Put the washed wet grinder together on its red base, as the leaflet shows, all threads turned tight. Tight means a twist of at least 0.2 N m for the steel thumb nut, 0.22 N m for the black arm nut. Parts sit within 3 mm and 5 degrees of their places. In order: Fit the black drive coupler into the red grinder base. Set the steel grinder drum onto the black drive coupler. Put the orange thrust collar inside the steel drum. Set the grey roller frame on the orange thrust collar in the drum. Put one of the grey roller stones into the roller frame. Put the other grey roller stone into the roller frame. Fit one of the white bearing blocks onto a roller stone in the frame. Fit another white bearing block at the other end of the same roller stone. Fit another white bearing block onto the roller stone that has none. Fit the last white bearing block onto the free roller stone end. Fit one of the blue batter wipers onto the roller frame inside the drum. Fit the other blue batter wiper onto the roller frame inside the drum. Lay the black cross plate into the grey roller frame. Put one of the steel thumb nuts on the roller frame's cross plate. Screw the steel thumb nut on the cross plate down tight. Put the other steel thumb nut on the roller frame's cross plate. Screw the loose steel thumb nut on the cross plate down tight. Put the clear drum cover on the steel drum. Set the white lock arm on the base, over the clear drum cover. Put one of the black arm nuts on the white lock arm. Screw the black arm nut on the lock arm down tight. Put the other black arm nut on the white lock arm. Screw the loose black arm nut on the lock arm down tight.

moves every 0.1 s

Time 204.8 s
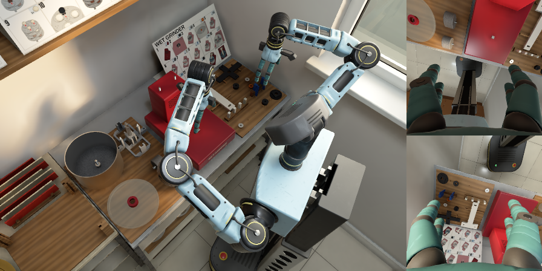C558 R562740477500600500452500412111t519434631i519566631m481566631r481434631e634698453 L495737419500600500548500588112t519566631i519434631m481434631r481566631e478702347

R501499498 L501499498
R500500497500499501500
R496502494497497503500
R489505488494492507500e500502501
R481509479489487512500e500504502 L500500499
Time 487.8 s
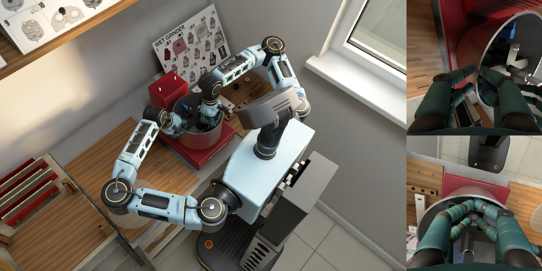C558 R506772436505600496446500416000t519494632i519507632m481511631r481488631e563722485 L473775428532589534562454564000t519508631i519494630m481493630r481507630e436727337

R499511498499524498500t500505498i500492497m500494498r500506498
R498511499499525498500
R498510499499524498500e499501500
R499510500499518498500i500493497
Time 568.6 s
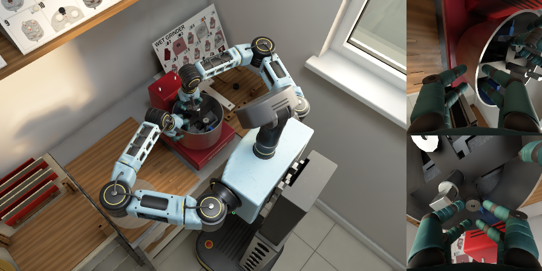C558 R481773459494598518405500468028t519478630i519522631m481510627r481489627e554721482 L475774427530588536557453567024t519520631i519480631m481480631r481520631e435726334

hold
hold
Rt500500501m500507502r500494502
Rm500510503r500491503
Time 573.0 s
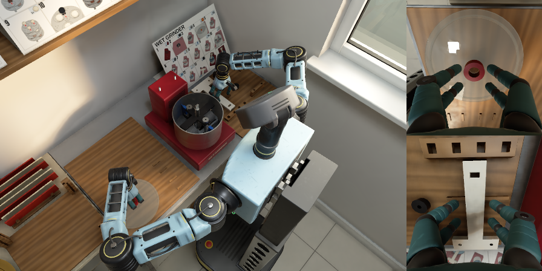C558 R519812504501600500430500428050t519467631i519533631m481533631r481467631e590734485 L425812366500600500428500569042t519529631i519471631m481471631r481529631e441731296

hold
hold
R501499500 L501507499
L501515499t500499500i500501500m500501500r500499500
L500520499t500495499i500506499m500506499r500494499
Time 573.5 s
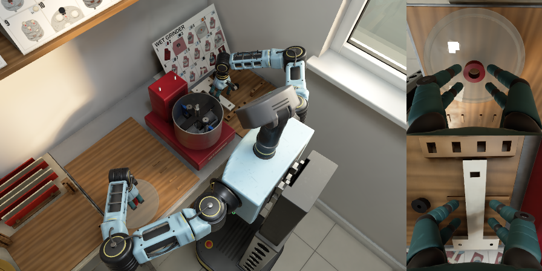C558 R519812504501600500430500428050t519467631i519533631m481533631r481467631e590734485 L425814366500600500428500569042t519529631i519471631m481471631r481529631e441732296

L500519499t500499500i500501500m500500501r500499500
L500513499m500500501
Lm500498500
hold
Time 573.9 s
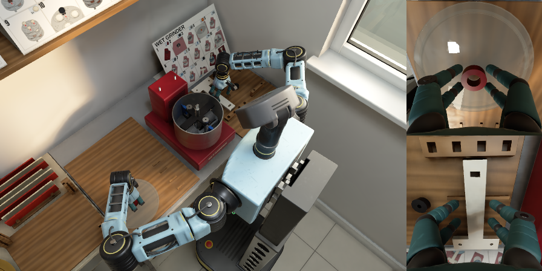C558 R519812504501600500430500428050t519467631i519533631m481533631r481467631e590734485 L425819366500600500428500569038t519527631i519473631m481473631r481527631e441733298

Lt500495500i500505500m500506500r500495500
Li500505500m500505500r500495500
Lt500495500m500505500r500495500
Lt500495500i500505500m500505500r500495500
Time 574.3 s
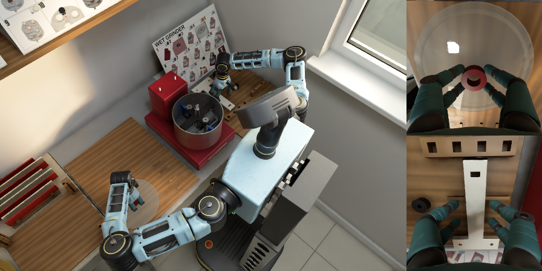C558 R519812504501600500430500428050t519467631i519533631m481533631r481467631e590734485 L425819366500600500428500569031t519524631i519476631m481476631r481524631e441733298

Lt500495498i500507498m500508498r500493498
Lt500485494i500522491m500523491r500478491
Lt500478490i500534483m500534483r500466483
L501500500t500480492i500530486m500531485r500469485
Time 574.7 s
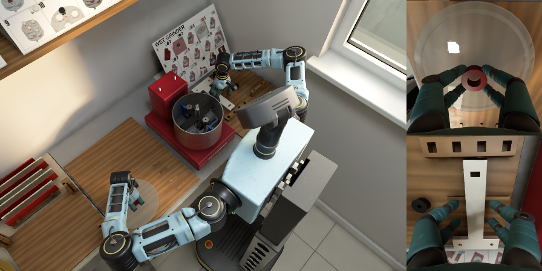C558 R519812504501600500430500428050t519467631i519533631m481533631r481467631e590735485 L425820366500600500428500569022t519519630i519481630m481481630r481519630e441734298

Lt499483493i500528487m500529486r500472486
Lt499484494i500526488m500527488r500473488
Lt499485494i500525489m500526488r500474488
Lm500525489r500475489
Lt499486495i500524490r500476489
L501493499i500523490m500524490
L501480500
L505465505
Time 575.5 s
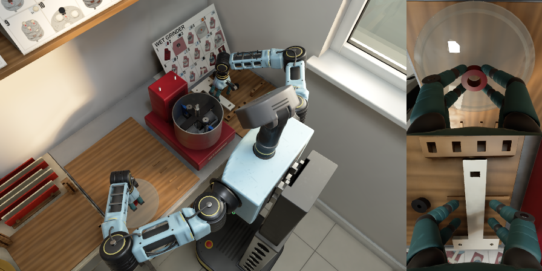C558 R519812504501600500430500428050t519467631i519533631m481533631r481467631e590735485 L425818366500600500428500569022t519519630i519481630m481480630r481520630e441733297

L513453514
L521447525
L529445534
L533446540e489482530
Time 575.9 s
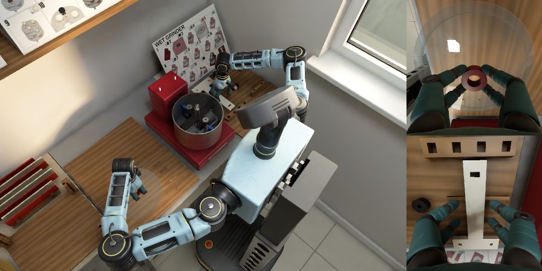C558 R519812504501600500430501428050t519467631i519533631m481533631r481467631e590734485 L431801373500600501428499569022t519519630i519481630m481480630r481520630e440729299

L535446542
L536446543r500477490
L537445543
L537446543
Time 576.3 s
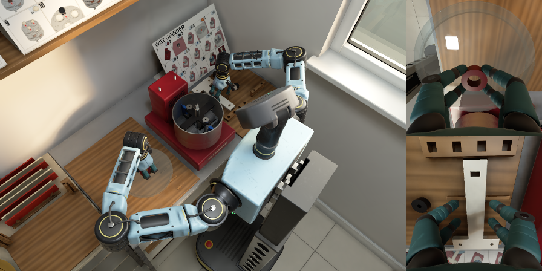C558 R519812504501600500430500428050t519467631i519533631m481533631r481467631e590735485 L441785386500600500428500569022t519519630i519481630m481480630r481520630e436722311

L536446542t499487496
L536446542
L536446542501500499500
L538449544
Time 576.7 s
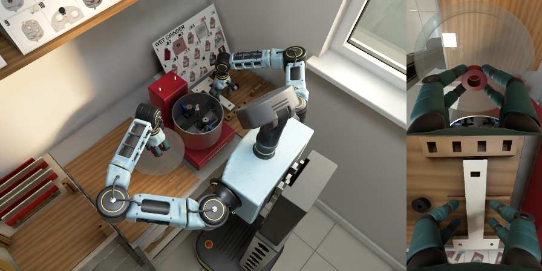C558 R519812504501600500430501428050t519467631i519533631m481533631r481467631e590735485 L453767401500600500428500569023t519519630i519481630m481480630r481520630e436714328

L539453546i500522491m500523490e515472555
L542462549
L545473552i500521491r500478490
L547485555
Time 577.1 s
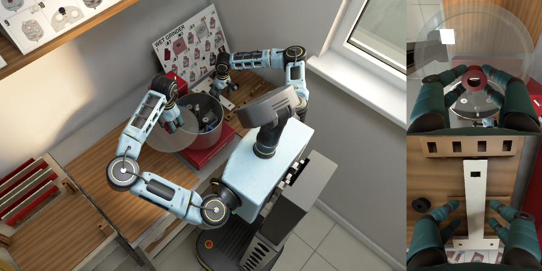C558 R519812504501600500430500428050t519467631i519533631m481533631r481467631e590734485 L468751419500600500428501569023t519519630i519481630m481480630r481520630e442706348

L548493557
L547498556
L546500553t499488496m501522491r501478491
L538504543
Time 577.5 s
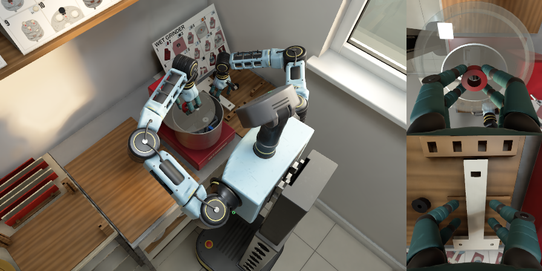C558 R519812504501600500430500428050t519467631i519533631m481533631r481467631e590734485 L482749437501600499428501569023t519519630i519481630m481480630r481520630e456704369

L526511530
L514514516
hold
hold
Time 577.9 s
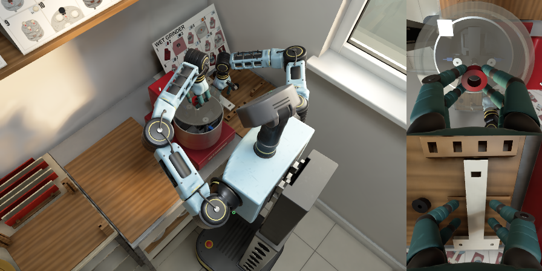C558 R519812504501600500430500428050t519467631i519533631m481533631r481467631e590734485 L491753448501600500428501569023t519519630i519481630m481480630r481520630e463706376

hold
hold
hold
hold
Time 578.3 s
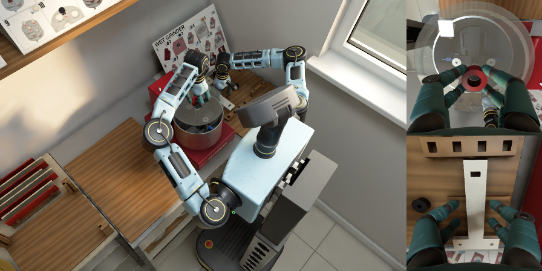C558 R519812504501600500430500428050t519467631i519533631m481533631r481467631e590734485 L491753448500600500428500569023t519519630i519481630m481480630r481520630e463706376

hold
L499499497
hold
hold
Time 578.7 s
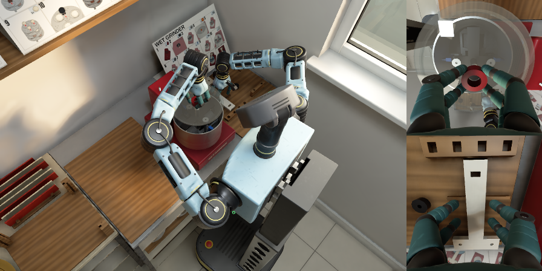C558 R519812504501600500430500428050t519467631i519533631m481533631r481467631e590734485 L491753447501600501428500569023t519519630i519481630m481480630r481520630e462706376

hold
L500507498
L500514499499500500500
L500520498
L501521498
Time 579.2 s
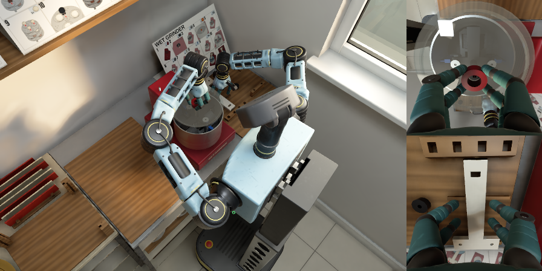C558 R519812504501600500430500428050t519467631i519533631m481533631r481467631e590734485 L491757448501600500428501569023t519519630i519481630m481480630r481520630e462708376

L501520498
L501518498
L501516497
L502514497
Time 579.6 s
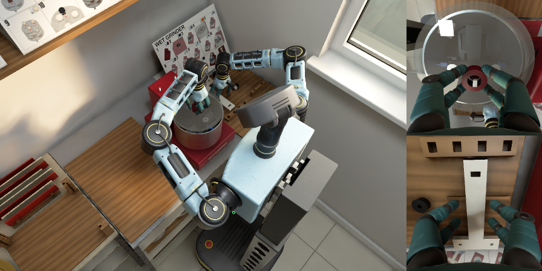C558 R519812504501600500430500428050t519467631i519533631m481533631r481467631e590734485 L491764447500600499428501569023t519519630i519481630m481480630r481520630e461710377

L502512497
L502511497
L502507497
hold
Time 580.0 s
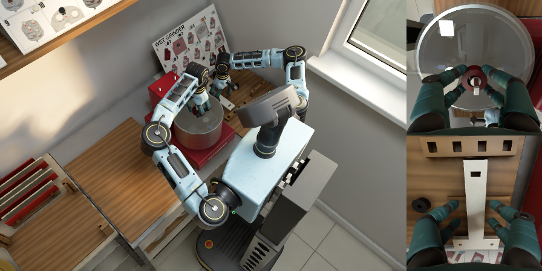C558 R519812504501600500430500428050t519467631i519533631m481533631r481467631e590734485 L492768447501600500428501569023t519519630i519481630m481480630r481520630e460712377

L501500498
hold
hold
R499507498 L500500498t500493498i500512496m500513496r500487496
R499516499500499501500t500501500i500498500m500498500r500502500 Lt500499500i500501500m500501500r500499500
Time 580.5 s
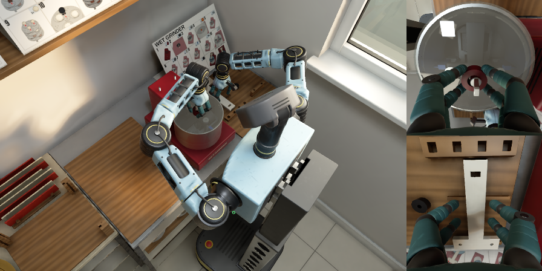C558 R519813504501600500430500428050t519467631i519533631m481533631r481467631e590735485 L492768447500600500428500569023t519520630i519480630m481480630r481520630e460712377

R499521499t500505499i500493499m500493499r500507499 Lt500502500i500498500m500498500r500502500
R500519499t500501500i500499500m500499500r500501500 Lt500504500i500496500m500496500r500504500
R500512498 Lt500507500i500494500m500493500r500507500
R500506498 Lt500508500i500492500m500492500r500508500
